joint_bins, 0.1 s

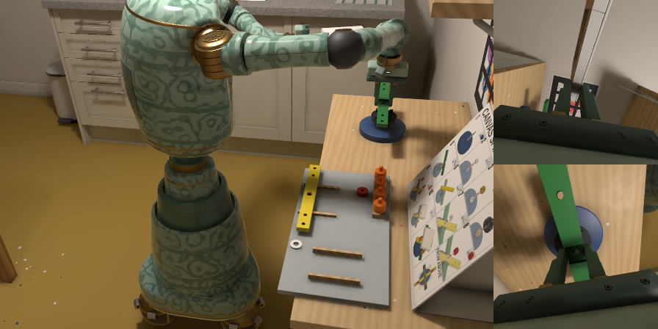R joints 108 38 -111 82 -107 91 -45, 564 -248 106, 0 0 -100, -85 52 0, 29. L joints 68 42 -90 125 -9 -75 -156, 540 73 175, 94 -35 -3, 3 0 100, 15. Torso joints 310. Base. Camera -225 -1453 870, 23 79 -57, 95 -31 -5

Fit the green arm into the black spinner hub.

126 127 128 126 128 127 128 41 128 128 128 128 128 128 128 17 128 128 128 128
